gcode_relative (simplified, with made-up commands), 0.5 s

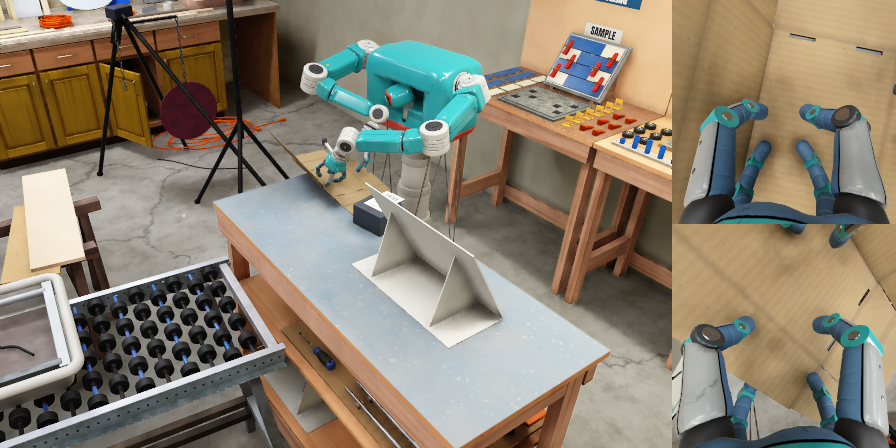R 357 -10 18, 51 -11 -85, -23 -97 -1, 77, tips 0 -45 124, 45 0 124, 0 46 123, -46 0 123. L 503 18 24, -1 -50 -87, -73 -59 35, 45, tips 0 29 123, 30 0 123, 0 -29 122, -28 0 122. Base. Camera 1766 1507 1067, -55 -63 -54, -75 66 0

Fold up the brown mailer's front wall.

T1 G91 G1 X4.4 Y-1.0 Z31.4 A0.3 B0.3 C0.0 S43.0
T1 M100 (thumb) 0.0 13.4 -3.9
T1 M100 (index) -18.0 0.0 -4.9
T1 M100 (middle) 0.0 -17.6 -4.9
T1 M100 (ring) 16.4 0.0 -4.3
T2 G91 G1 X0.0 Y0.0 Z0.0 A0.0 B0.0 C0.0 S72.6
T2 M100 (middle) 0.0 -1.0 0.0
T2 M100 (ring) -2.1 0.0 0.0
